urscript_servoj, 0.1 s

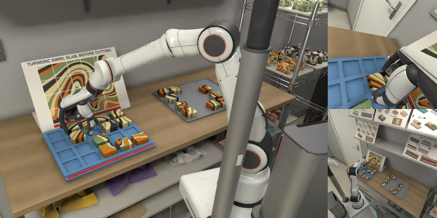R joints -47 19 101 12 29 -36, 461 517 61, 0 0 -100, 48 87 0, 51, tips 21 17 177, 22 117 178, 9 62 96, -14 59 85, -31 58 77. Torso joints 461. Base. Camera -507 507 724, 80 -29 -52, -32 -95 4
servoj([-0.8286, 0.3277, 1.7640, 0.2153, 0.5109, -0.6318])
rq_move(159)
set_thumb([0.021, 0.017, 0.177])
set_index([0.022, 0.117, 0.178])
set_middle([0.009, 0.062, 0.096])
set_ring([-0.014, 0.059, 0.085])
set_little([-0.031, 0.058, 0.077])
set_torso([0.461])
set_base([0.000, 0.000, 0.0000])

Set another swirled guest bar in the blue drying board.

servoj([-0.8003, 0.2369, 1.8196, 0.0653, 0.5240, -0.4213])
rq_move(156)
set_thumb([0.021, 0.015, 0.177])
set_middle([0.009, 0.062, 0.104])
set_ring([-0.015, 0.060, 0.090])
set_little([-0.031, 0.056, 0.079])
